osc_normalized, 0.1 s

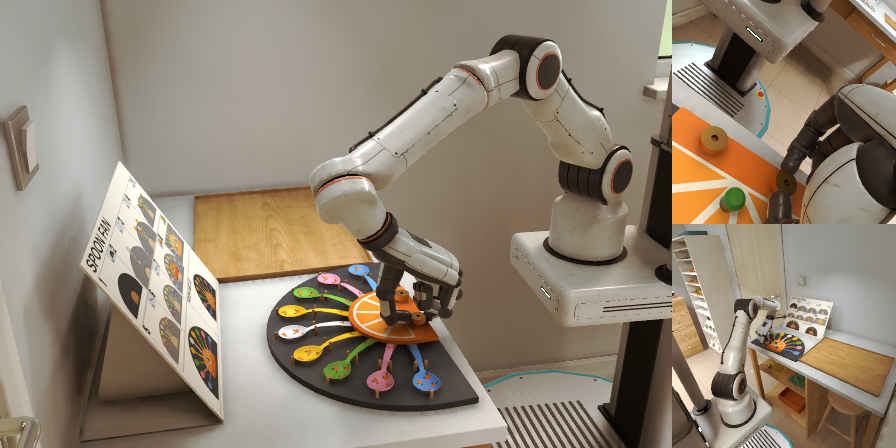R 494 301 29, 1 -1 -100, -99 -13 -1, 8, tips 25 45 154, 26 86 157, 9 61 92, -14 58 82, -31 58 75. Base. Camera 732 1252 627, -10 -91 -39, -99 12 -2

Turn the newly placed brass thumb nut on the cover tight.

[-0.001, -0.006, 0.000, -0.003, 0.001, 0.306, 0.85, 0.003, -0.008, 0.001, -0.001, 0.007, 0.001, 0.000, 0.000, 0.000, 0.000, 0.000, 0.000, 0.000, 0.000, 0.000, 0.000, 0.000, 0.000]
